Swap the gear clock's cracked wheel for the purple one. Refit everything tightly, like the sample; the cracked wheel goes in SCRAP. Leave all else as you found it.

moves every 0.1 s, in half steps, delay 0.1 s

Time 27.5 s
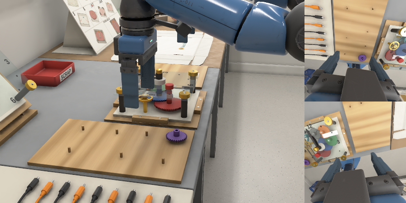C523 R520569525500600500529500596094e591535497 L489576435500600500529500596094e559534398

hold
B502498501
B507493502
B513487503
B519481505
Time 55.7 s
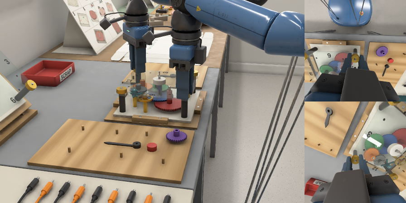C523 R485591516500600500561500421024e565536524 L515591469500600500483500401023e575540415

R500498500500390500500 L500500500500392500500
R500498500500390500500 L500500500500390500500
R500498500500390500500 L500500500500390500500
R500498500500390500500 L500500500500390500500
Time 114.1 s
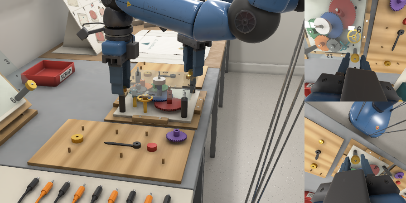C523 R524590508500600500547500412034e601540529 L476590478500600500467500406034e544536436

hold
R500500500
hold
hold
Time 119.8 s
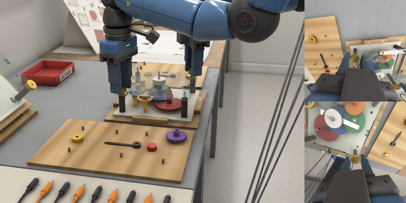C523 R524590508500600500471500596034e601540529 L476590478500600500551500586034e544536436

R500498500500500500466 L500498500500500500466
hold
hold
hold
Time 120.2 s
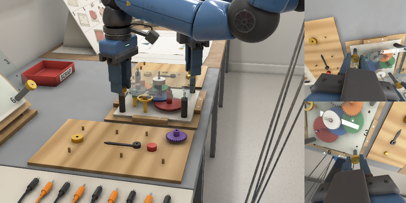C523 R524590508500600500473500596025e601540529 L476589478500600500552500585025e544536436

hold
hold
R502500499500454500500 L502500499500454500500
R502500499500408500500 L502500499500408500500
R502500499500392500500 L501500502500392500500
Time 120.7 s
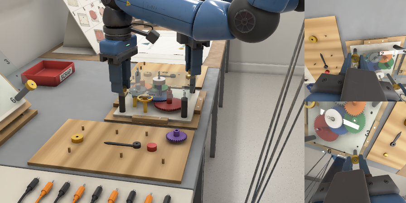C523 R524590508500600500451500587024e601540529 L476589477500600500530500595024e544536436

R502500499500390500500 L501500502500390500500
R500500500500390500500 L501500502500390500500
R500500500500390500500 L500500500500390500500
R500500500500390500500 L501500502500390500500
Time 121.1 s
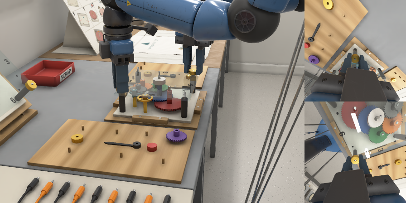C523 R524590508500600500403500522024e601540529 L476589477500600500450500587024e544536436

R500500500500390500500 L501500502500390500500
R500500500500390500500 L501500502500390500500
R500500500500390500500 L500500500500390500500
R500500500500390500500 L500500500500390500500
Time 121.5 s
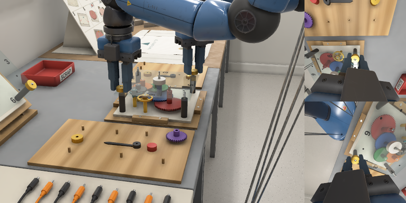C523 R524589508500600500418500442024e601540529 L476589477500600500402500521024e544536436

R500500500500390500500 L500500500500390500500
R500500500500390500500 L500500500500390500500
R500500500500398500500 L500500500500398500500
R500498500500436500500 L500498500500438500500
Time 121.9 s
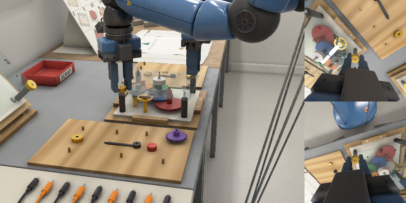C523 R524589508500600500487500401024e600540529 L476589477500600500418500442024e544536436

R500494500 L498494501500478500500
hold
hold
hold
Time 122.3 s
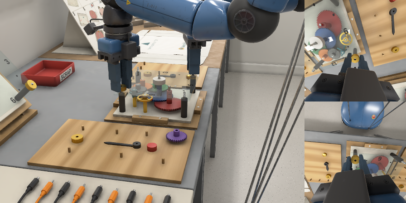C523 R524589508500600500505500400024e600540529 L476589478500600500430500428024e544536436

hold
hold
R500482500 L500484500
R501468502500506500500 L499468498500506500500
R501472518500536500500 L494470483500534500500
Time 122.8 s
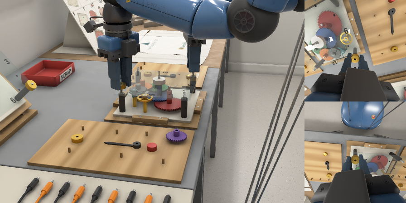C523 R524586508500600500505500400024e600540529 L476586478500600500430500429024e544536436

R505484535500568500500 L489482467500564500500
R505492544502586499500 L487492459500582500500
R505496546502594499500 L485496455500590500500
R504500549502596499500 L484500454500594500500
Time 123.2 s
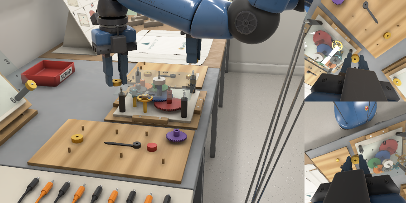C523 R525583516500600500446500416024e602540528 L473583469500600500402500479024e544536434

R504500549501596502500 L484500454500594500500
R505498546501596502500 L482500455500594500500
R505498546502596499500 L484500454498594501500
R505500546502596499500 L485500455498594501500
